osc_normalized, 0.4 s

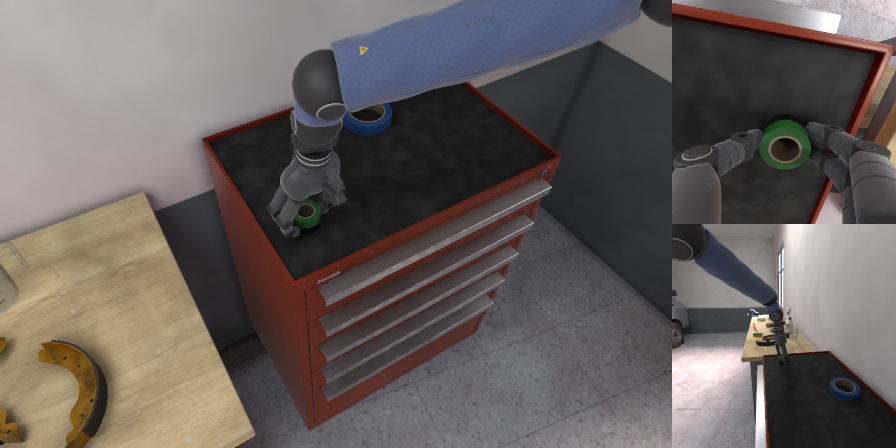R 972 18 26, 16 0 -99, 4 100 0, 52, tips 0 -38 177, 15 37 178, -15 36 178. Camera 450 366 757, 49 -40 -77, -62 -78 1

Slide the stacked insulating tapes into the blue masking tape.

[-0.002, -0.004, 0.061, 0.000, 0.000, 0.000, 0.55, 0.000, 0.124, -0.044, 0.000, -0.101, -0.027, 0.000, -0.100, -0.032]
